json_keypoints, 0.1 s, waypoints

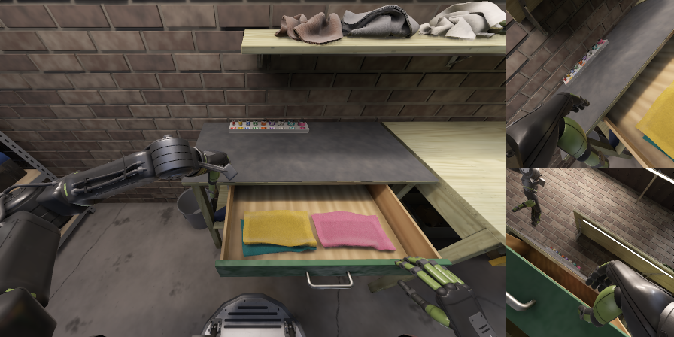R 206 -370 804, 77 22 -60, 58 15 80, 40, tips 15 19 124, 21 74 125, 4 75 125, -13 75 121, -27 77 109. L 444 97 889, 9 -1 -100, -95 29 -9, 96, tips 15 12 123, 21 -105 124, 4 -106 125, -13 -107 121, -28 -103 103. Base. Head 0 45. Camera 99 -1 1280, 71 0 -71, 0 -100 0
{"right": {"points": [113.9, -396.9, 875.9, 188.4, -374.7, 779.7, 223.4, -365.5, 827.6], "thumb": [14.9, 19.4, 124.0], "index": [21.1, 74.2, 125.4], "middle": [4.1, 74.6, 124.9], "ring": [-12.5, 75.1, 121.4], "little": [-27.2, 76.8, 109.2]}, "left": {"points": [432.9, 98.9, 1008.4, 388.4, 114.1, 883.6, 498.8, 80.1, 894.1], "thumb": [14.9, 12.0, 122.9], "index": [20.8, -105.3, 124.4], "middle": [4.0, -106.0, 125.1], "ring": [-12.8, -106.8, 121.4], "little": [-27.8, -103.0, 103.0]}, "base": [0.0, 0.0, 0.000], "head": [-0.001, 0.786]}

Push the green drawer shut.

{"right": {"points": [104.4, -393.0, 866.4, 180.6, -372.0, 771.3, 215.0, -363.7, 819.5], "thumb": [14.8, 19.5, 124.0], "index": [21.1, 74.1, 125.4], "middle": [4.1, 74.5, 124.9], "ring": [-12.6, 74.4, 121.4], "little": [-27.1, 77.0, 109.2]}, "left": {"points": [435.6, 97.8, 1007.4, 389.6, 113.0, 883.3, 500.1, 79.1, 892.3], "thumb": [14.9, 12.1, 122.8], "index": [20.7, -105.5, 124.5], "middle": [4.0, -106.2, 124.7], "ring": [-12.8, -107.0, 121.3], "little": [-28.1, -104.3, 102.2]}, "base": [-0.1, -0.7, 0.000], "head": [-0.003, 0.785]}
